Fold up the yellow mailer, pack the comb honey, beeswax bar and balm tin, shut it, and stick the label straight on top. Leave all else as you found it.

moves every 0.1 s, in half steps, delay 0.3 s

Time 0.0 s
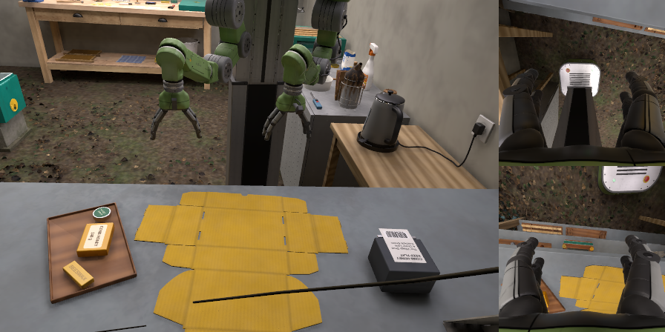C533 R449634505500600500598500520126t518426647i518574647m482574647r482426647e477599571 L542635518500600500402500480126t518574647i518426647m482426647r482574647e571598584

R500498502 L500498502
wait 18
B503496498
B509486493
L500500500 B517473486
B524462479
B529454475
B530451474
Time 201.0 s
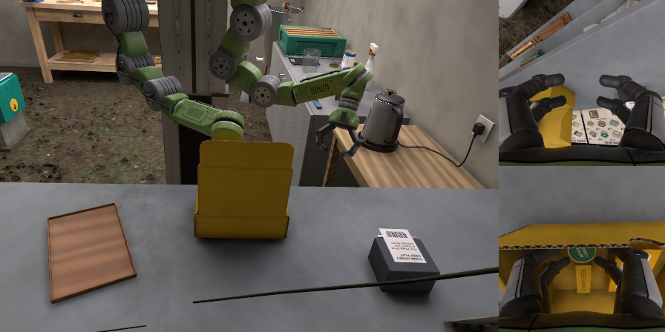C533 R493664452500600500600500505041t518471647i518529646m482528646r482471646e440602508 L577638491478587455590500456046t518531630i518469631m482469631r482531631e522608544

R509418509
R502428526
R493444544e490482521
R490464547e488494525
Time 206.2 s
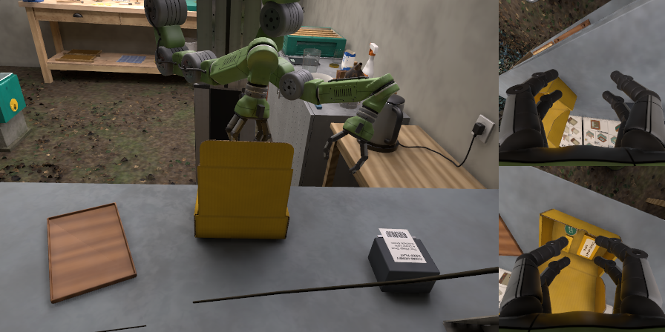C533 R506623467489598483590517539039t518472646i518528646m482528646r482472646e466587533 L581639482461588472586525456078t518551647i518457647m482459647r482544647e549601549

R495464476489464511500 L462502464513492515500t500498500i500501500m500501500r500499500
R495464476489466511500 L464502464513490515500t500496499i500504499m500504499r500496499
R493464476489466511500 L464502464515490513500t500498500i500495501m500495501r500504501
R493466476489466511500 L464502462515492513500i500497500r500503500
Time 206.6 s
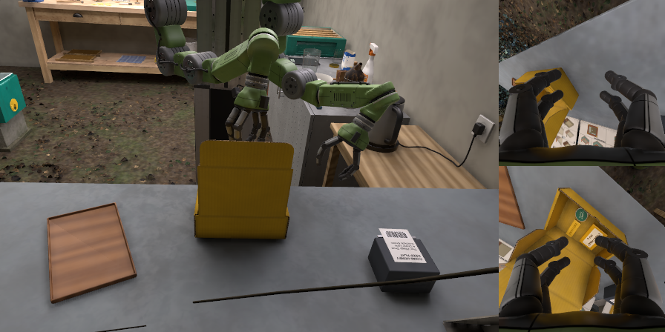C533 R505614460487595471573529562039t518472646i518528646m482528646r482472646e467587531 L572640473453586480586539466062t518541647i518463647m482463646r482537647e550598543

R492464474489464511500 L462502462513492513500
R492464474489464509500 L462502462513490513500
R492464474489464509500 L462502464515490513500
R490464475489466511500 L462502464515492513500
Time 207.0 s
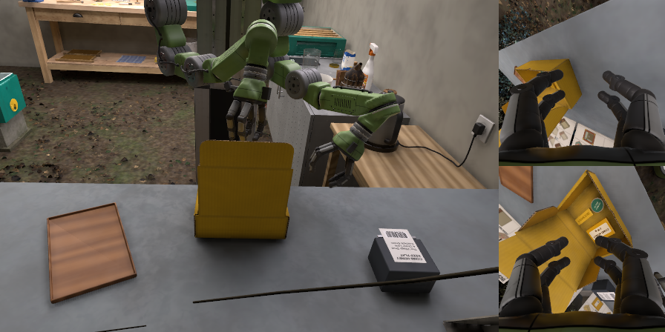C533 R504607454489591460552539576039t518472646i518528646m482528646r482472646e468589530 L564641465445582486583551477059t518538647i518463647m482463647r482536647e552596535

R492464474489466511500 L464502464513492513500
R493464476491464511500 L464504464513490513500
R492464472491466511500 L464504466513490513500
R494466466493468508500 L466506470511492511500
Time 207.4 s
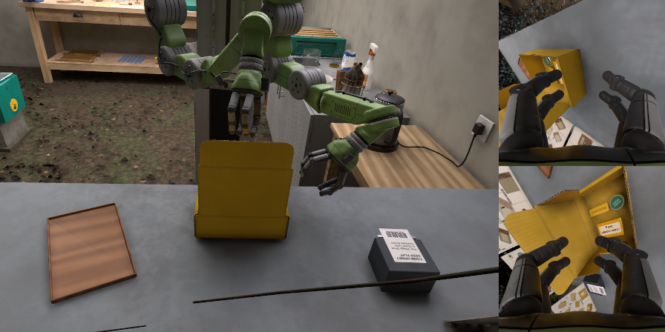C533 R504600449494588452531547582039t518472646i518528646m482528646r482472646e468590527 L557642458438578491579560487060t518538647i518462647m482462647r482538647e554593527

R495470450500476506500e499490484 L472512476509494509500e502514474
R498476434508484504500 L477516483506496506500
R500488428512492503500 L481520491504498504500
R502502434512498501500 L486522495
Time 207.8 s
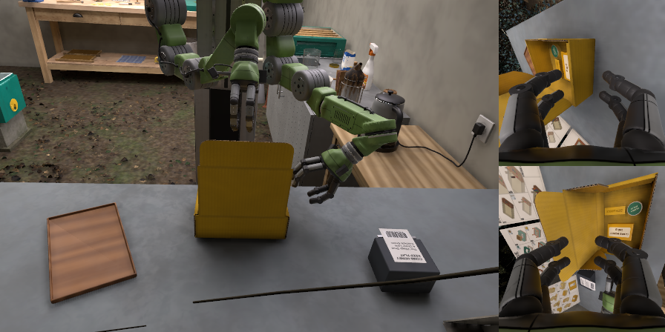C533 R503592441501584445503555584039t518472646i518528646m482528646r482472646e467589523 L548644449431572495572569499060t518538647i518462647m482462647r482538647e555591520

R499526458 L490522501500498500500
R499536480502500498500 L492516504
R498534494 L492510504
R498522498 L494506504
